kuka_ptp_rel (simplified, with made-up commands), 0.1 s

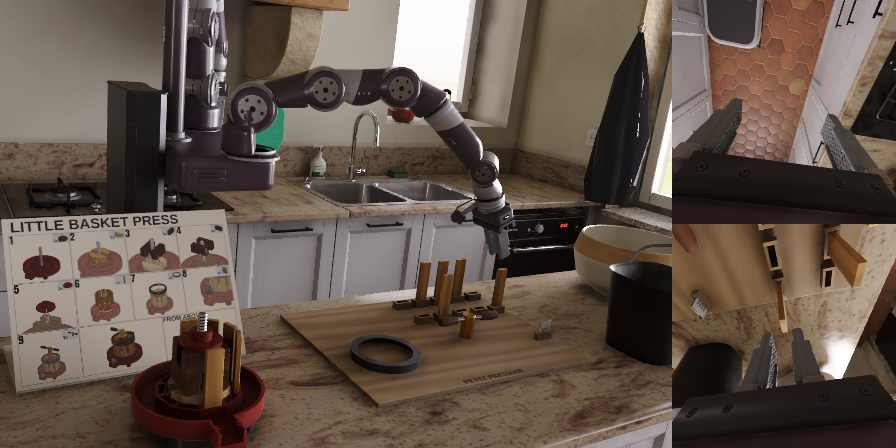R joints 26 70 1 63 23 26 -44, 629 -419 174, 40 0 -92, 1 100 0, 22. L joints 60 -9 30 120 0 39 -60, 192 416 353, 0 0 -100, 0 100 0, 94. Torso joints 997. Base. Camera -546 -1574 623, 50 82 -26, 86 -50 10

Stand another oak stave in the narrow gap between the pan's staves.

R: PTP_REL {A1 -0.09, A2 0.89, A3 -0.15, A4 -0.85, A5 -0.14, A6 0.07, A7 0.22}
